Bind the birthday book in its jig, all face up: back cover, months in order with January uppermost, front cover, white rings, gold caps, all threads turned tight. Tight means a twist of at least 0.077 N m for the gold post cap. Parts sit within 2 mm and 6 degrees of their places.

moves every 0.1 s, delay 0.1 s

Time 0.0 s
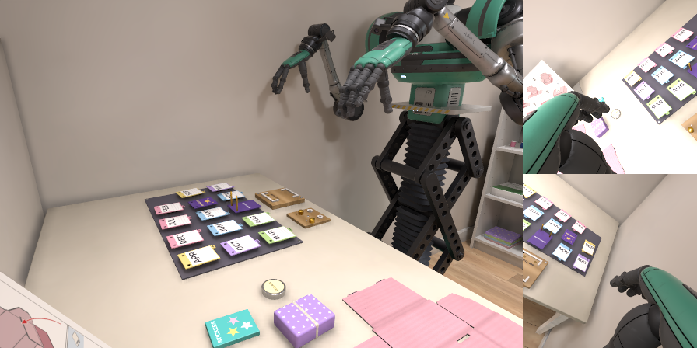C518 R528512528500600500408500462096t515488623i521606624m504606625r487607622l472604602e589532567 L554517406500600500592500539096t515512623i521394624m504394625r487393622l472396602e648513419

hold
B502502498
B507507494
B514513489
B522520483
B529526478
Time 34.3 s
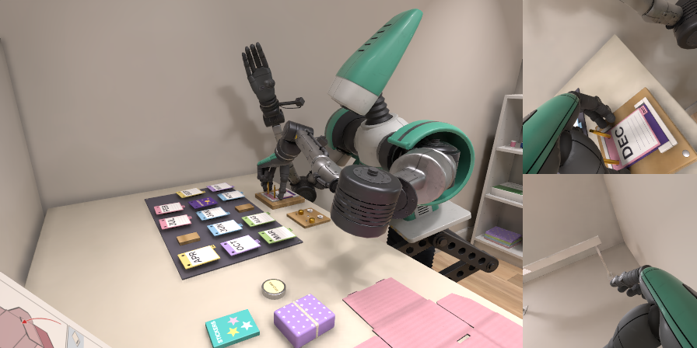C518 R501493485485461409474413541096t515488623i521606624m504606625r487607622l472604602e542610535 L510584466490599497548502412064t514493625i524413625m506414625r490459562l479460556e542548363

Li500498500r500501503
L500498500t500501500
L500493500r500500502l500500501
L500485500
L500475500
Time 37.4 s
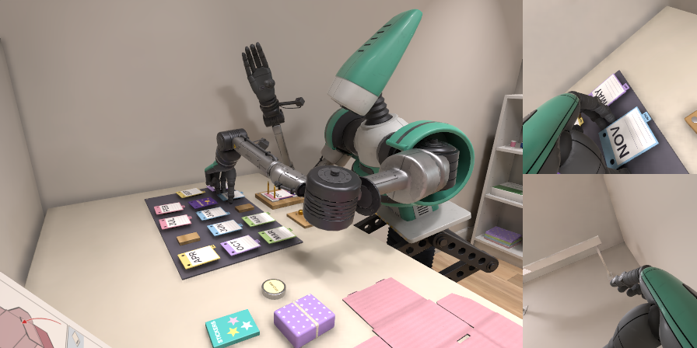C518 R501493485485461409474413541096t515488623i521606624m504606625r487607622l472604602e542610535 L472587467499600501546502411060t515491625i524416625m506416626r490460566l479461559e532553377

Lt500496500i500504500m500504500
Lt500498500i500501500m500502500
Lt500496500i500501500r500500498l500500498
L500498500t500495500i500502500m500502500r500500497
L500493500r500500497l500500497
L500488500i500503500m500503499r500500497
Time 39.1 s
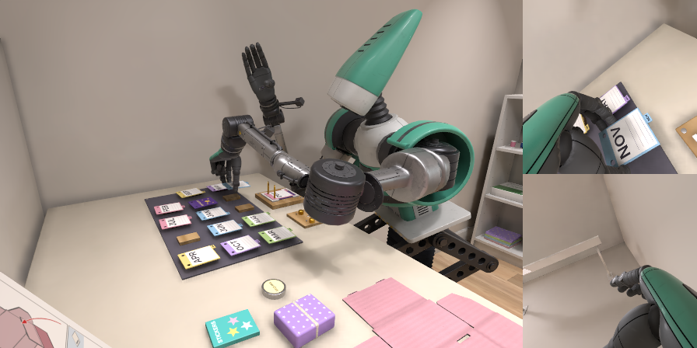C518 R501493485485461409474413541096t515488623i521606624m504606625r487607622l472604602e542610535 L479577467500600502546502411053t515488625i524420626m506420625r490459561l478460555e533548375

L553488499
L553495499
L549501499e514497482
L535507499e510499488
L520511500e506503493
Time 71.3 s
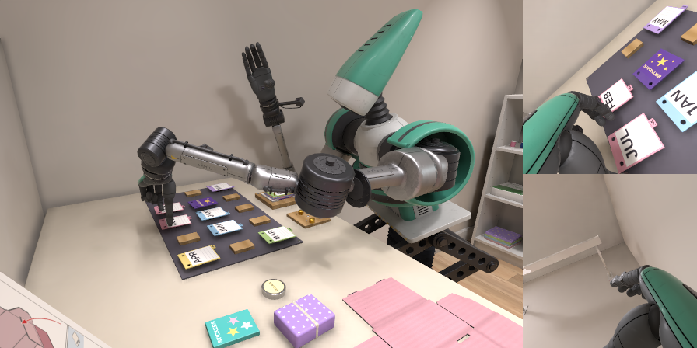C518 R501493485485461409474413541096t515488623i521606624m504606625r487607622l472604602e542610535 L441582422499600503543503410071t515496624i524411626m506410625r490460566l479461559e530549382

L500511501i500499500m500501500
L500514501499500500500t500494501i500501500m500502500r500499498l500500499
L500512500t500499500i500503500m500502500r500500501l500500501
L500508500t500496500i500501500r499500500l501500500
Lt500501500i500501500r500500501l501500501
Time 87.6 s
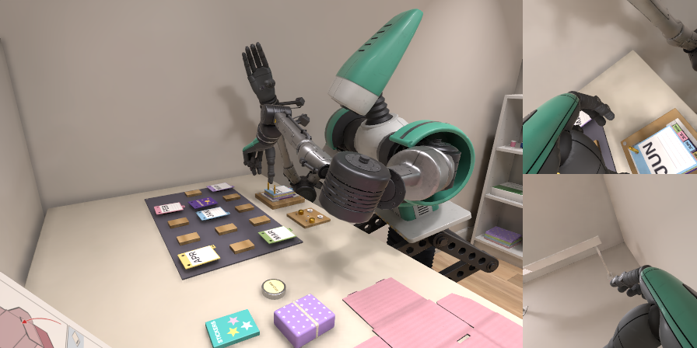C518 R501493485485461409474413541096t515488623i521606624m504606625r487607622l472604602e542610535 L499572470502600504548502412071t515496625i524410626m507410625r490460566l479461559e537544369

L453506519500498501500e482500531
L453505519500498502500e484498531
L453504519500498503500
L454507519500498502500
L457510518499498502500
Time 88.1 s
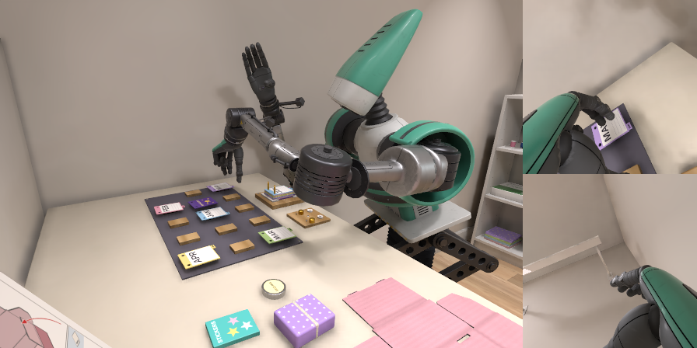C518 R501493485485461409474413541096t515488623i521606624m504606625r487607622l472604602e542610535 L475575480501600503551502414071t515496625i524410626m506410625r490460566l479461559e528544386

L468513514
L482515508500499502500
L493512502
L498506500
hold
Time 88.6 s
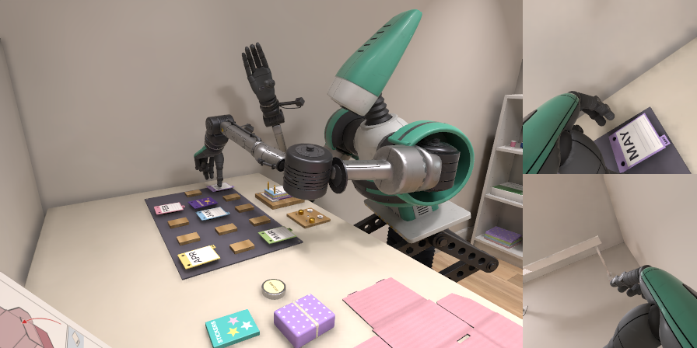C518 R501493485485461409474413541096t515488623i521606624m504606625r487607622l472604602e542610535 L461581486499600502552502415071t515496625i524410626m506410625r490460566l479461559e524547398

L501500500
hold
hold
hold
L500505500t500498500i500501500m500503500
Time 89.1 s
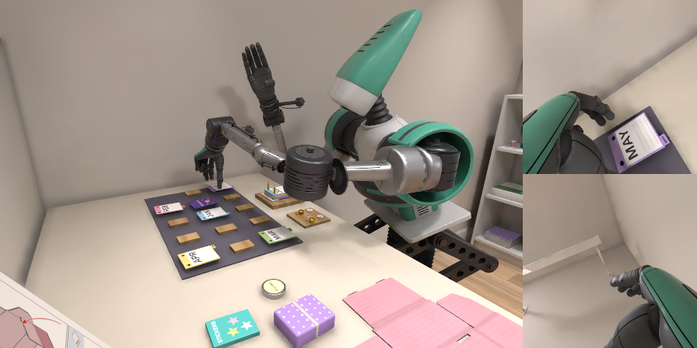C518 R501493485485461409474413541096t515488623i521606624m504606625r487607622l472604602e542610535 L461582485499600502552502415071t515496625i524410626m506410625r490460566l479461559e524547398

L500511500t500496500i500503500m500504500
L500514500
L501512500t500498500i500499500m500501500
L501507500t500496500i500501500m500502500r500500498l500500499
Lt499500500i500499500m500501500r500500501l500500501
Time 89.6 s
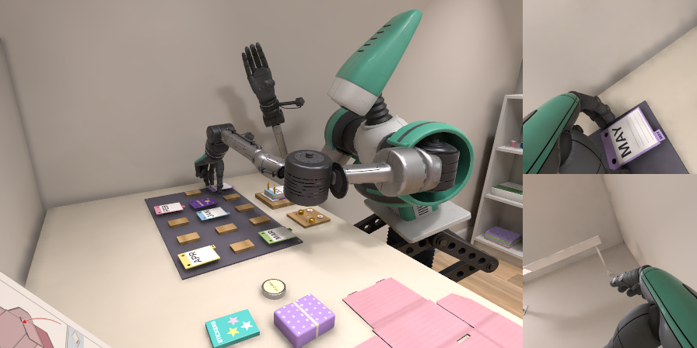C518 R501493485485461409474413541096t515488623i521606624m504606625r487607622l472604602e542610535 L461587485499600502552502415065t515493625i524412626m506414625r490460566l479461559e524550398

Lt500497500i500502500m500502500r500500499l500500499
Lt500501500m500499500r500500501l500500501
Lt500498500m500503500
Lt500496500i500504500m500505500
hold
Lt500496500i500504500m500503500
Lt500501500i500504500m500501500
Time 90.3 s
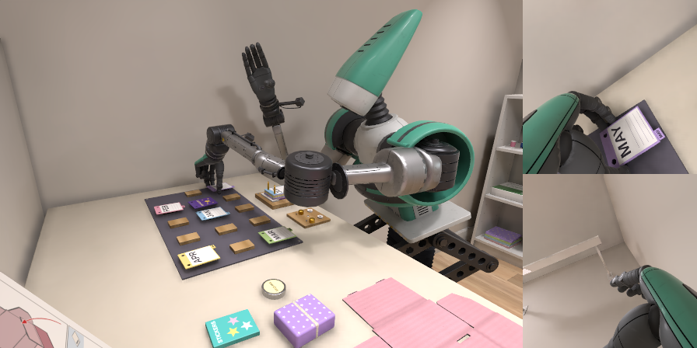C518 R501493485485461409474413541096t515488623i521606624m504606625r487607622l472604602e542610535 L461587485499600502552502415055t515488625i524417626m506419625r490460566l479461560e524550398

Lt500498500i500501500m500502500l500500499
L500499500t500496500r500500498l500500498
L500494500t500495500i500501500m500502500r500500497l501500497e500493500
L501488500m500503500r500500497
L501485500r500500497l500499498
L501486500t500496499m500504499r500499498l500499498
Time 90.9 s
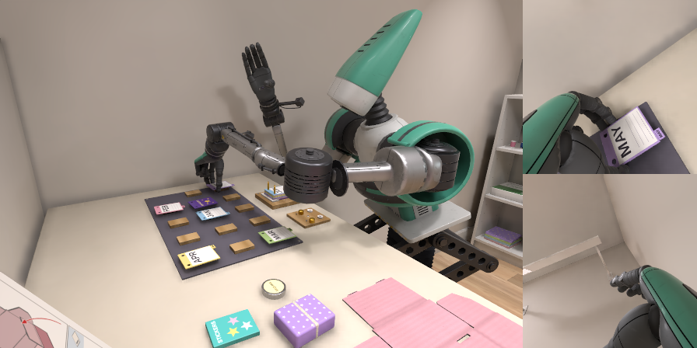C518 R501493485485461409474413541096t515488623i521606624m504606625r487607622l472604602e542610535 L461585485499600502552502415053t515487625i524419626m506419626r490460563l479461557e524548398

L500491500
hold
hold
L506497498
L513495495500501500500
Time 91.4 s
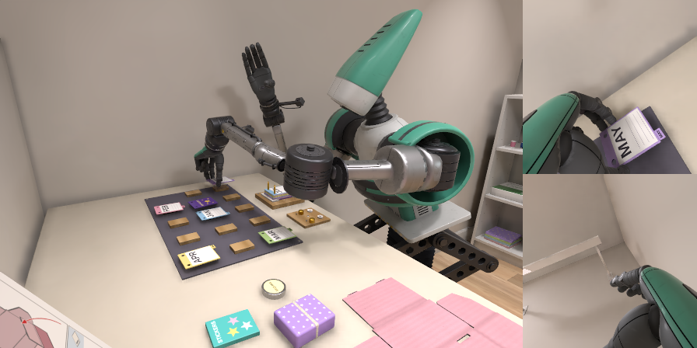C518 R501493485485461409474413541096t515488623i521606624m504606625r487607622l472604602e542610535 L461581485499600502552502415053t515488624i524419626m506420625r490459561l479460555e524547398

L525490489500502500500
L535487485501503499500
L541484483501504499500
L543484482501504499500e514494467
L544485482500503499500e516493468
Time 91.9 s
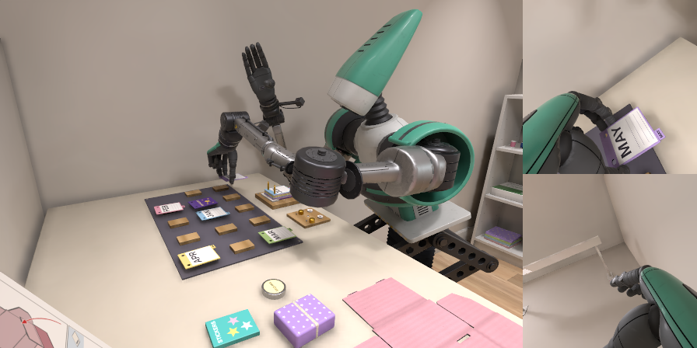C518 R501493485485461409474413541096t515488623i521606624m504606625r487607622l472604602e542610535 L475576480499600503549503413053t515488624i524419626m506420625r490459561l479460555e528546386

L545488482500503499500e517495469
L546493481
L545498481
L543500482500501499500
L539503484
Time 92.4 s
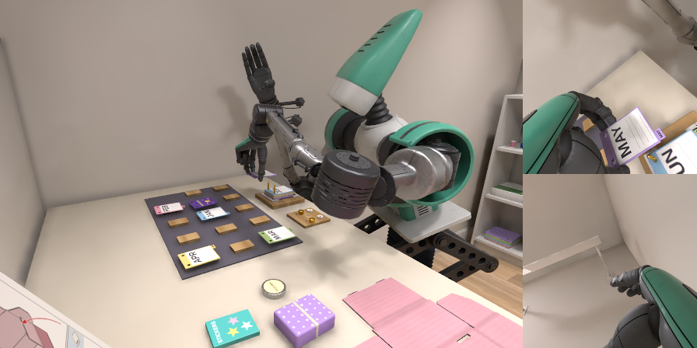C518 R501493485485461409474413541096t515488623i521606624m504606625r487607622l472604602e542610535 L497571470499600504546504411053t515488624i524419626m506420625r490459561l479460555e537544370

L527507490
L514510495
L504508499
L501503500500500499500
L500500500
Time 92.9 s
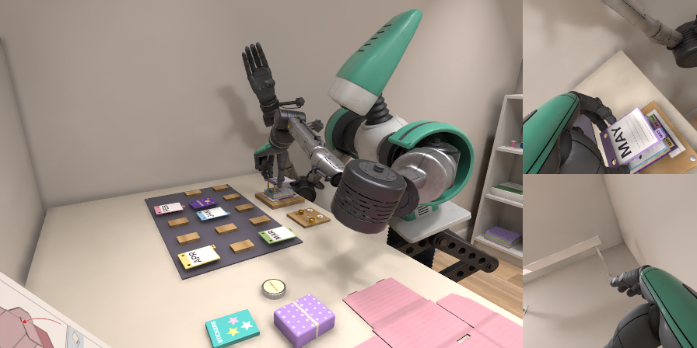C518 R501493485485461409474413541096t515488623i521606624m504606625r487607622l472604602e542610535 L509575466499600504545504411053t515488624i524419626m506420625r490459561l479460555e543546363

hold
hold
hold
L501503500
L501507500e502500498
L501510500
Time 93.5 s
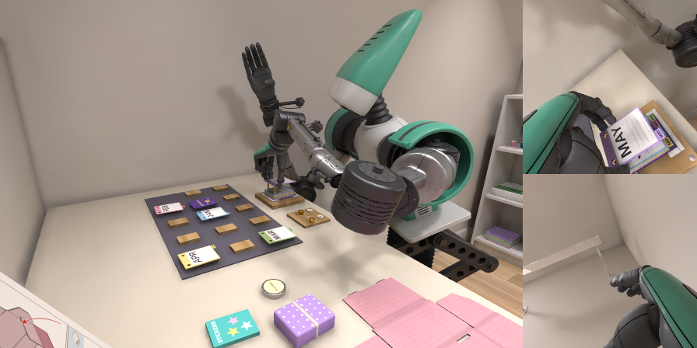C518 R501493485485461409474413541096t515488623i521606624m504606625r487607622l472604602e542610535 L509576466500600504545503411053t515488624i524419626m506420625r490459561l479460555e543547363

L500510500
L501511500
L500510500
L500507500
hold
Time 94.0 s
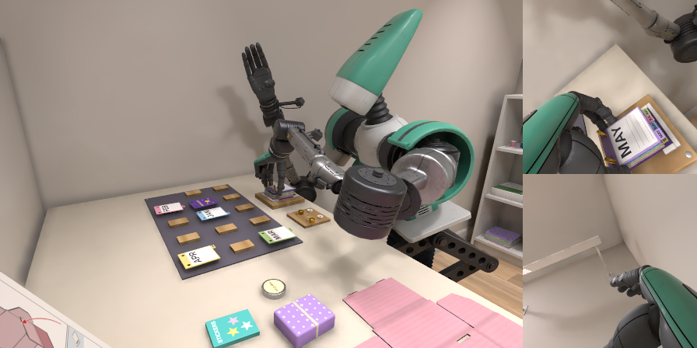C518 R501493485485461409474413541096t515488623i521606624m504606625r487607622l472604602e542610535 L509581466500600504545503411053t515488624i524419626m506420625r490459561l479460555e544548362

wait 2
Lt500498500m500501500
Lt500501500i500501500m500501500
Li500499500m500499500
Lt500501500i500498500m500498500
Lt500502500i500497500m500497500
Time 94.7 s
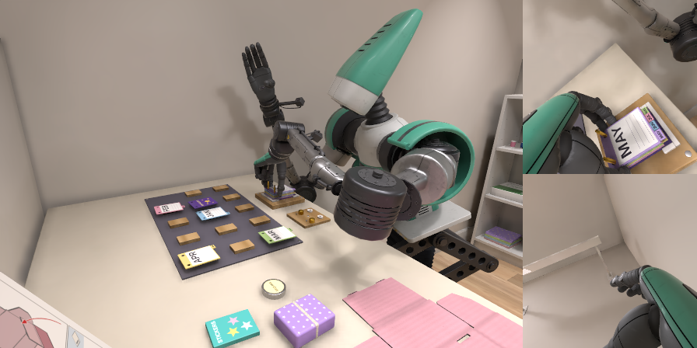C518 R501493485485461409474413541096t515488623i521606624m504606625r487607622l472604602e542610535 L509581466500600504545503411055t515489624i524419626m506420625r490459561l479460555e544549362

Lt500503500i500496500m500497500
Lt500507500i500493500m500492500r500500502l500500502
Ll500501502
Lr500500502l500501503
Lr500500502
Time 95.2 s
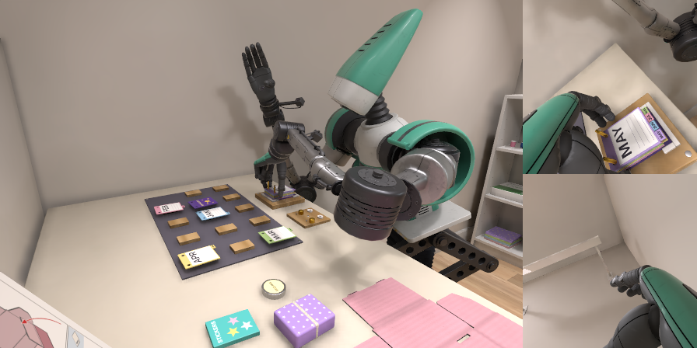C518 R501493485485461409474413541096t515488623i521606624m504606625r487607622l472604602e542610535 L509581466500600504545503411069t515495624i524411626m506411625r490459563l479460557e544549362

L501495500
L501487500r500500502l500500501
L498479497
L495474492
L490478480
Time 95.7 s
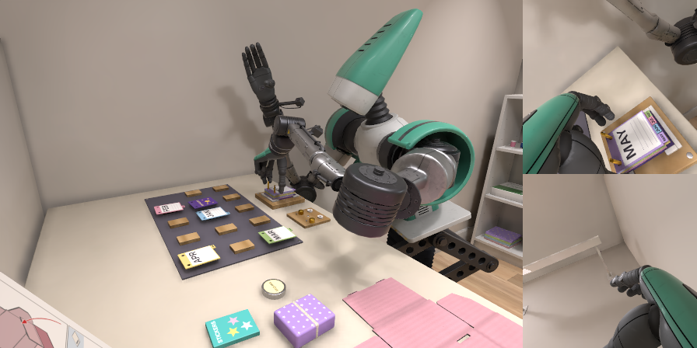C518 R501493485485461409474413541096t515488623i521606624m504606625r487607622l472604602e542610535 L509577465500600504545504411071t515497624i524410626m506410625r490460566l478461559e543547362

L483489467500499500500
L477500457e522504480
L475504453500499500500e523504481
L474503452
L474503452500499500500
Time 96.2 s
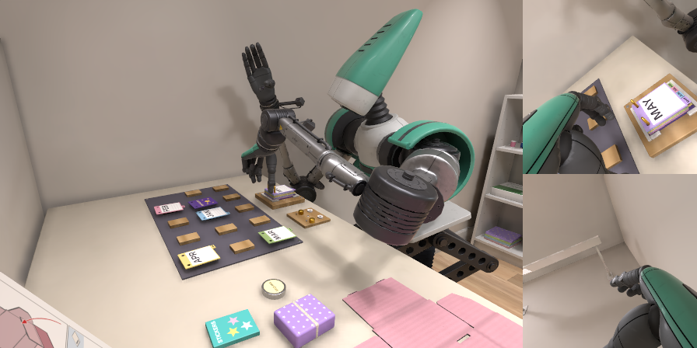C518 R501493485485461409474413541096t515488623i521606624m504606625r487607622l472604602e542610535 L500572448500600504546504411071t515497624i524410626m506410625r490459566l478461559e552547355

L474503452499498500500
L474503451
L474503451
L474503452500499501500e507500496
L474503452
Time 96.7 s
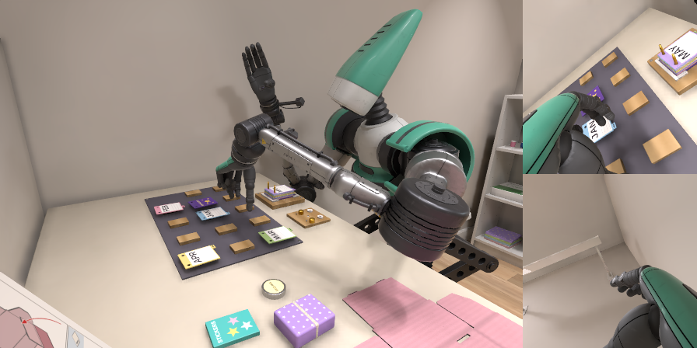C518 R501493485485461409474413541096t515488623i521606624m504606625r487607622l472604602e542610535 L486574423500600503548503412071t515497624i524410626m506410625r490459566l478461559e559550350

L474502452499498501500
L474503452
L474503452499499500500
L475504453499499500500
L476506456
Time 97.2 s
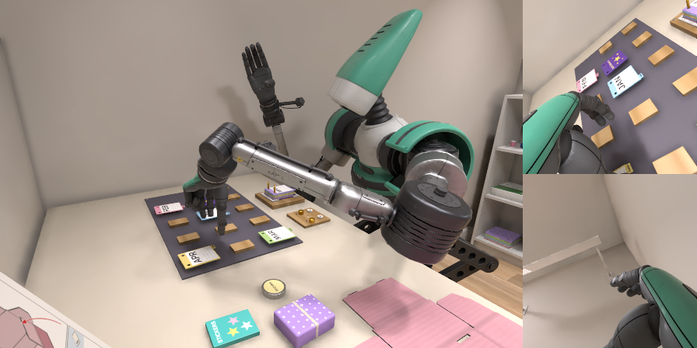C518 R501493485485461409474413541096t515488623i521606624m504606625r487607622l472604602e542610535 L473576397499600503550503413071t515497624i524410626m506410625r490459566l478461559e559551350

L481510465e490498506
L489514480499499500500
L495513493
L499507499
hold
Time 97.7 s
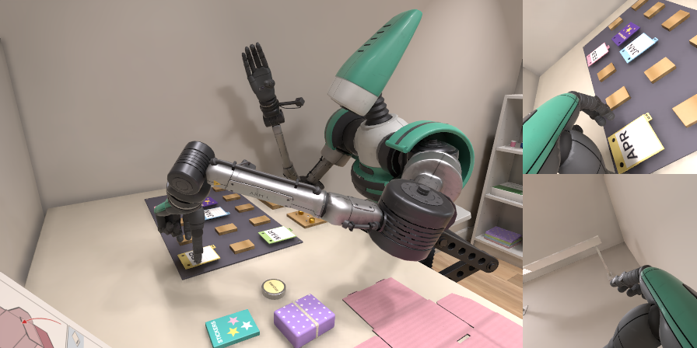C518 R501493485485461409474413541096t515488623i521606624m504606625r487607622l472604602e542610535 L465581382500600503551502414071t515497624i524410626m506410625r490459566l478461559e555551352

hold
L500505500499500501500t500496500i500503499m500504500
L500510500
L500514500499500500500t500498500i500499500m500501500
L500512500t500494500i500501500m500502499r500500499l501500499
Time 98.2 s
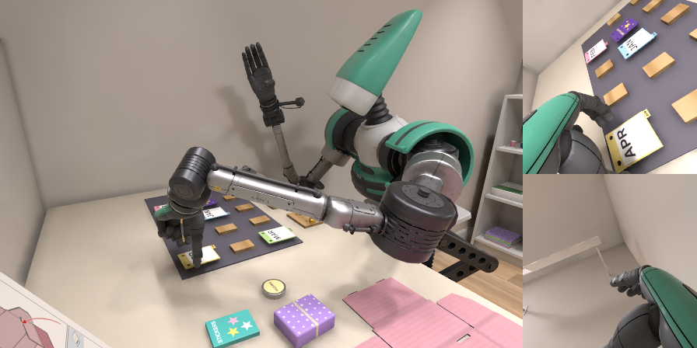C518 R501493485485461409474413541096t515488623i521606624m504606625r487607622l472604602e542610535 L465584382499600502551502414066t515494624i524413625m506413625r490459566l478461559e556552352

L500508500t500499500m500501500r499500500l501500500
hold
Lr500500501l500500501
hold
Lt500496500i500504500m500503500
Lt500494500i500506500m500505500
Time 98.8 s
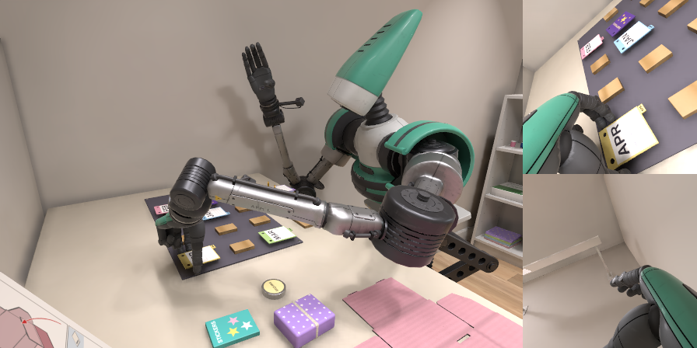C518 R501493485485461409474413541096t515488623i521606624m504606625r487607622l472604602e542610535 L465588382499600501551502414063t515492624i524414625m506414625r490460566l479461560e556554352

Li500506500m500505500
Lt500497500i500502500m500502500r500500499
L500498500t500496500i500501500r500500497l500500498
L500493500t500495500i500502500m500501499
L500488500m500502499r500500497l500500497
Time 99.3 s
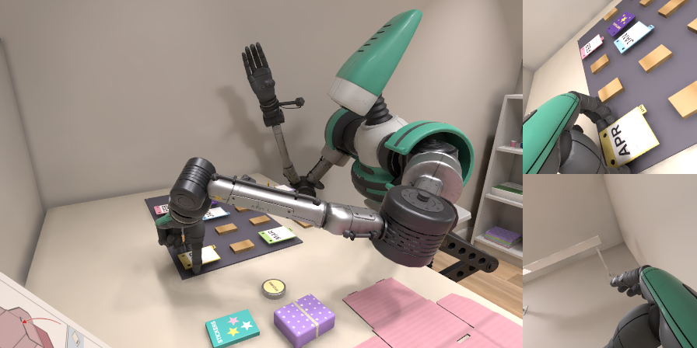C518 R501493485485461409474413541096t515488623i521606624m504606625r487607622l472604602e542610535 L465587382499600501551502414054t515488624i524419625m506419625r490459565l479461559e556554352

L501485501r500500497
L501486501m500502500r500499498l500499498
L500491500
hold
hold
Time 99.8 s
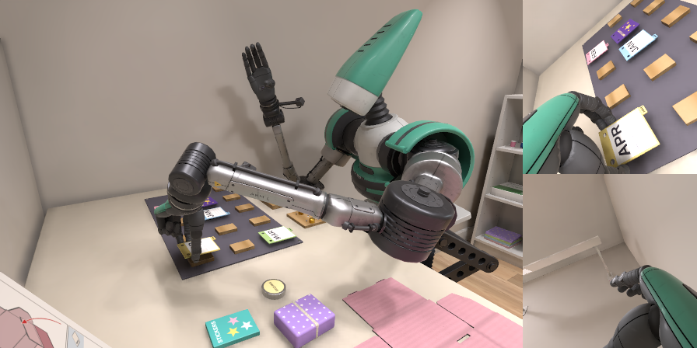C518 R501493485485461409474413541096t515488623i521606624m504606625r487607622l472604602e542610535 L465581382499600501551502414053t515487624i524419625m506419625r490459561l478460556e555552352

hold
L505498508
L510497517
L516495529
L522493539e511497493
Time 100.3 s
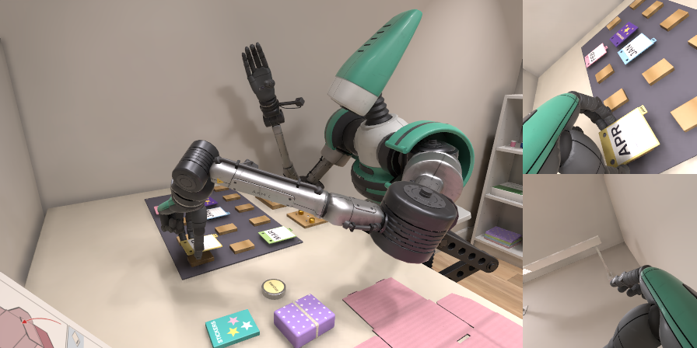C518 R501493485485461409474413541096t515488623i521606624m504606625r487607622l472604602e542610535 L466581385499600501551502414053t515487624i524419625m506419625r490459561l478460556e557552352

L525492545500501499500e510495494
L526491547
L526492548501501499500
L526492548
L526492547
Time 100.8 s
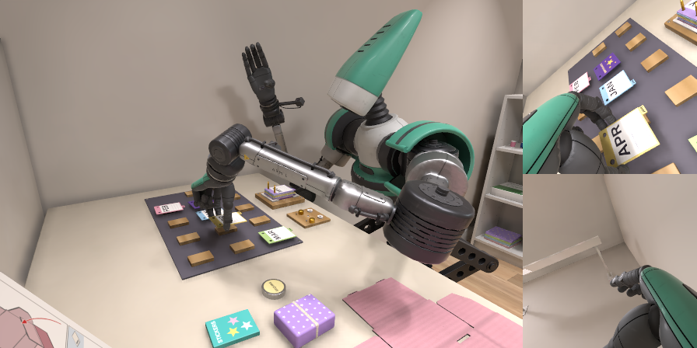C518 R501493485485461409474413541096t515488623i521606624m504606625r487607622l472604602e542610535 L478577408499600501550501413053t515487624i524419625m506419625r490459561l478460556e560551349

L526491547
L526492548501501499500e492494505
L526492548e489493507
L526491547501501499500e486493509
L527494548e483494511
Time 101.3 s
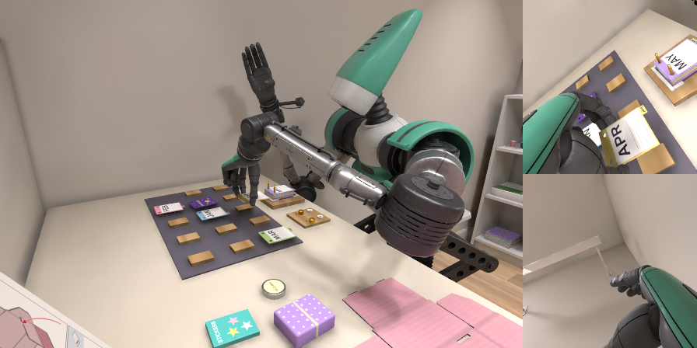C518 R501493485485461409474413541096t515488623i521606624m504606625r487607622l472604602e542610535 L492573433500600502549502413053t515487624i524419625m506419625r490459561l478460556e557548351

L526495548
L526498548
L525500546
L523503542
L516507529
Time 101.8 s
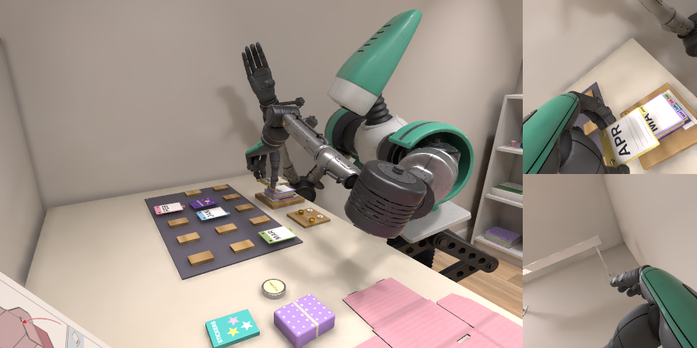C518 R501493485485461409474413541096t515488623i521606624m504606625r487607622l472604602e542610535 L505571457501600502549502413053t515487624i524419625m506419625r490459561l478460556e546545359

L509510516t501496500i499503500r500500499l501500499
L504508505
L501503501
hold
hold
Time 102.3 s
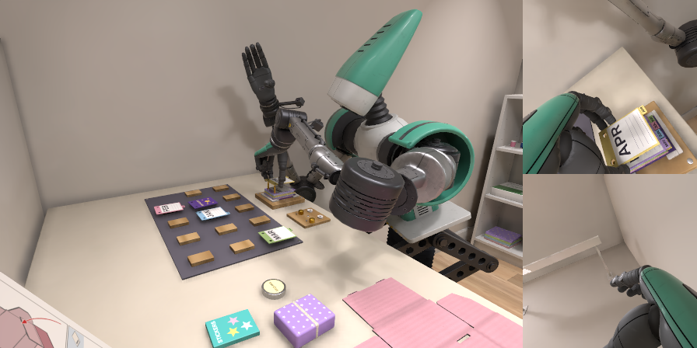C518 R501493485485461409474413541096t515488623i521606624m504606625r487607622l472604602e542610535 L510575466501600503549502413053t515487624i523419625m506419625r490459560l479460555e542545363

L500500499501501499500
L499501499502502498500e502499498
Re500500497 L499503499
L500505500
L501508500
L501510500
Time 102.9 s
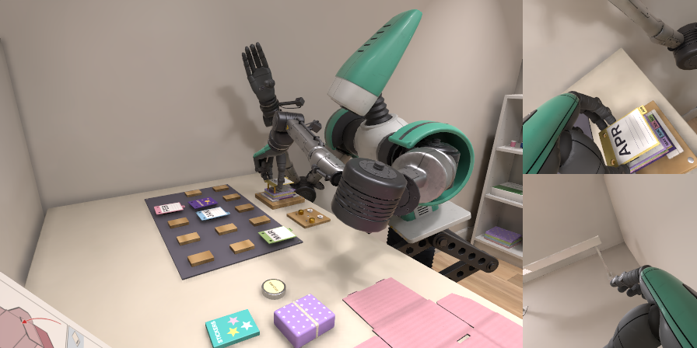C518 R501493485485461409474413541096t515488623i521606624m504606625r487607622l472604602e542610534 L509576466503600504547503412053t515487624i523419625m506419625r490459560l479460555e543545363

L500510500
L500509500
L500506500
hold
hold
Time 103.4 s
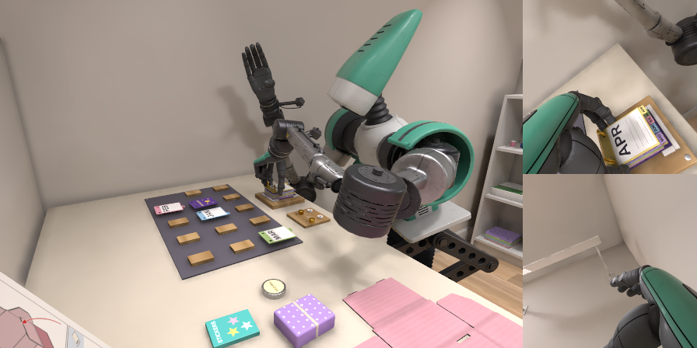C518 R501493485485461409474413541096t515488623i521606624m504606625r487607622l472604602e542610534 L510581466503600504547503412053t515487624i523419625m506419625r490459560l479460555e543548362

hold
Lt500498500i500501500m500501500
Lt500501500i500501500m500501500
Li500499500m500499500
Lt500501500i500498500m500498500
Lt500502500i500497500m500497500
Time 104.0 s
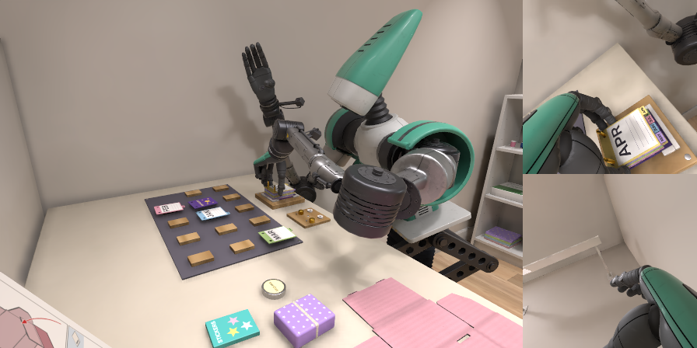C518 R501493485485461409474413541096t515488623i521606624m504606625r487607622l472604602e542610534 L509581466503600504547503412055t515489624i523419625m506419625r490459560l479460555e543548362

Lt500503500i500497500m500497500
Lt500507500i500493500m500493500r500500502l500500502
Ll500501502
Ll500502503
Lr500500502l500501503
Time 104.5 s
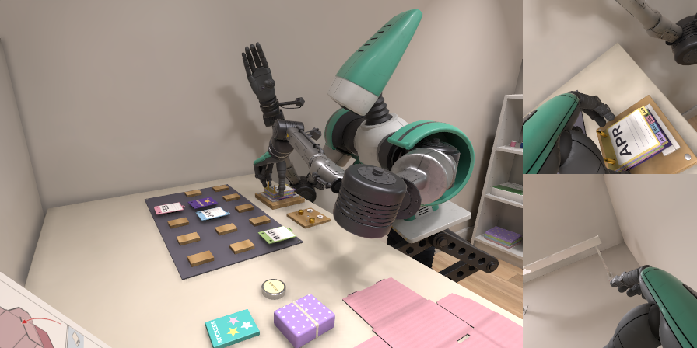C518 R501493485485461409474413541096t515488623i521606624m504606625r487607622l472604602e542610534 L509581466503600504547503412070t515496624i523411625m506411625r491459562l479461557e543548362

L500495500l500500502
L500487500r499500502
L500480496r499500502l500500501
L500476489
L499481476499500501500r500501501
L498492461
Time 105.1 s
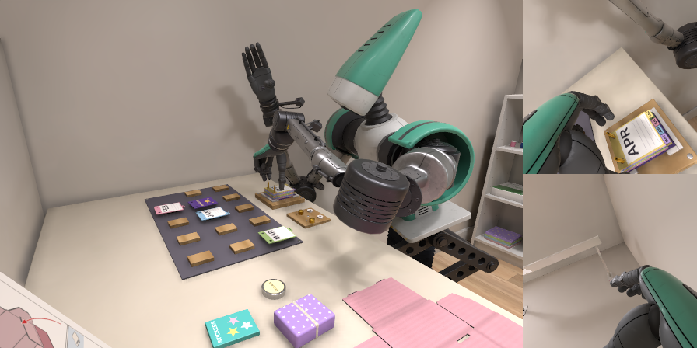C518 R501493485485461409474413541096t515488623i521606624m504606625r487607622l472604602e542610534 L509574464503600504547503412071t515496624i523410625m506410625r490459565l478461560e544546362

L497502451499501501500
L497505446
L497505446e543504474
L497505446499501501500
L497505446
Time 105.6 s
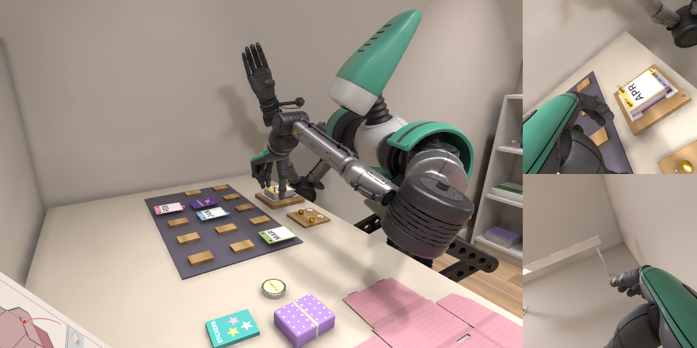C518 R501493485485461409474413541096t515488623i521606624m504606625r487607622l472604602e542610534 L508573439501600503547503412071t515496624i523410625m506410625r490460566l478461560e562548348

L497505445
L496506446499501501500
L496508449
L498511460
L499515477
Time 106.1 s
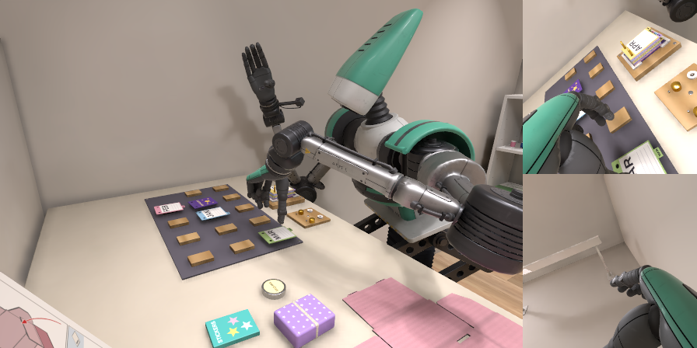C518 R501493485485461409474413541096t515488623i521606624m504606625r487607622l472604602e542610534 L506577411498600503545503411071t515496624i523410625m506410625r490460566l478461560e582549342

L500514492499500500500
L500508499
hold
hold
L500499500
L500502500t500499500i500501500m500501500
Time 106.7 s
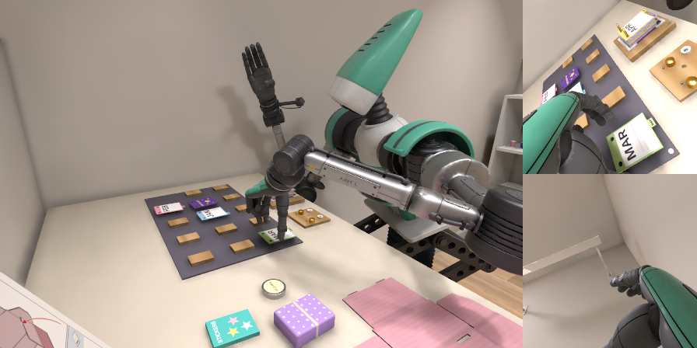C518 R501493485485461409474413541096t515488623i521606624m504606625r487607622l472604602e542610534 L506582405498600502545502411071t515496624i523410625m506410625r490460566l478461560e586550341

L499507500t500495500i500503500m500502500r500500499l501500499
L499511500500499499500t500498500r500500501l501500500
L499512499t500498500m500502500r500500501
L500510500t500496500i500503500m500503500r500500498l500499498
Lt500499500i500501500m500501500r500499500l500499500
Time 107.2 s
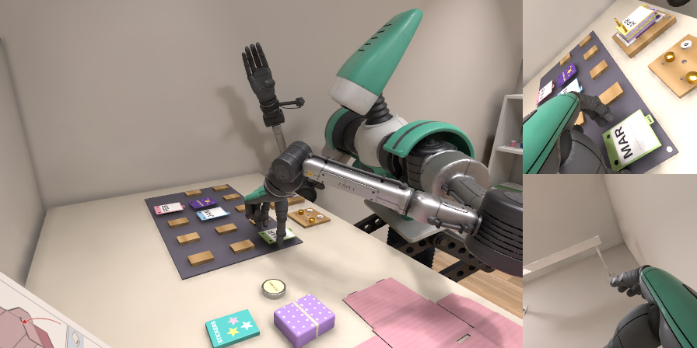C518 R501493485485461409474413541096t515488623i521606624m504606625r487607622l472604602e542610534 L505586405499600502546502411065t515493624i523413625m506412625r490460566l479461560e586551341

Lm500501500r500500501l500500501
Lr500500501
hold
Lt500495500i500505500m500505500
hold
L500500500i500505500m500505500
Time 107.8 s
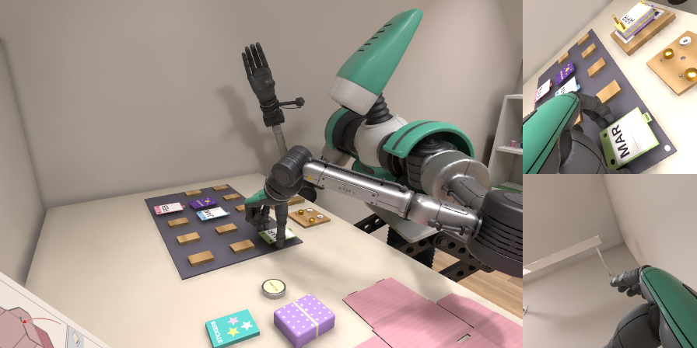C518 R501493485485461409474413541096t515488623i521606624m504606625r487607622l472604602e542610534 L505587405499600502546502411060t515491624i523416625m506415625r490460566l479461560e586551341

Li500501500m500501500
Lt500496500i500501500m500501500r500500498l500500498
Li500502500m500501500r500500497l501500497
L500496500t500496500m500502500r500500497
L500491500t500496500r500500497l501499498
L500487500r500499498l500499498
